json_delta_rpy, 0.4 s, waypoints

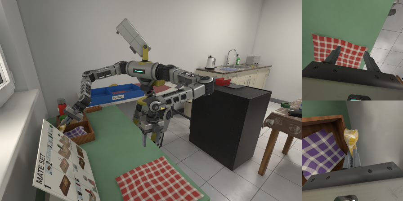R 606 -219 115, 70 -25 -67, 63 -23 74, 4. L 401 342 118, 8 -3 -100, -94 34 -9, 70. Base. Camera 902 746 592, -73 -58 -35, -62 78 -1

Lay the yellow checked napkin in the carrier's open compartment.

{"right": {"position": {"x": -56.8, "y": 20.0, "z": -33.1}, "rotation": {"roll": 3.0, "pitch": 8.2, "yaw": 0.3}, "grip": 0.06}, "left": {"position": {"x": 0.0, "y": 0.1, "z": 0.1}}, "base": {"forward": -0.1, "left": 0.0, "turn_left": 0.0}}
